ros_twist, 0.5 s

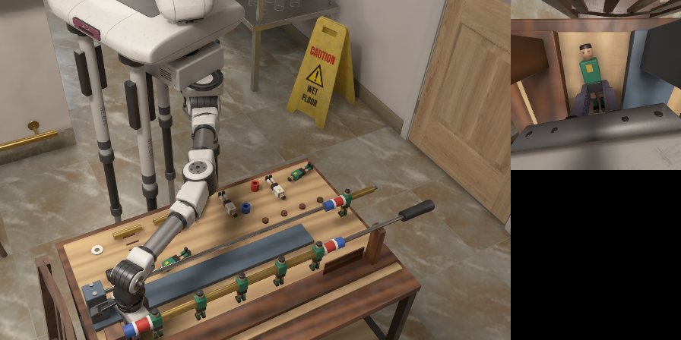R 596 -621 33, -1 -7 -100, -99 12 0, 23. Base. Camera 1338 -1047 1371, -47 57 -68, 75 66 4

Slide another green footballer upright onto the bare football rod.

twist: {linear: {x: 0.012, y: 0.023, z: 0.227}, angular: {x: -0.21, y: -0.17, z: 0.08}}
gripper: {position: 0.000}
cmd_vel: {linear: {x: 0.000, y: 0.000}, angular: {z: 0.000}}
